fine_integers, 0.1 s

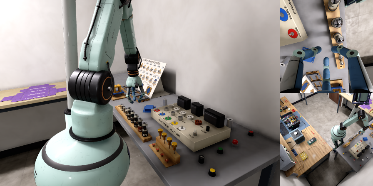R 250 284 122, 0 -1 -100, -72 69 -1, 32, tips 0 -24 146, 21 12 146, -21 12 147. Base. Camera -104 -574 493, 39 86 -33, 90 -43 -5
25029,28438,12180,-12290,28908,-138,3227,0,-2387,14634,2102,1188,14649,-2108,1228,14682,0,0,0

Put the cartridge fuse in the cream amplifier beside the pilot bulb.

23444,33619,11680,-13431,28437,-17,3220,0,-2453,14640,2120,1238,14651,-2118,1233,14677,-6,14,0
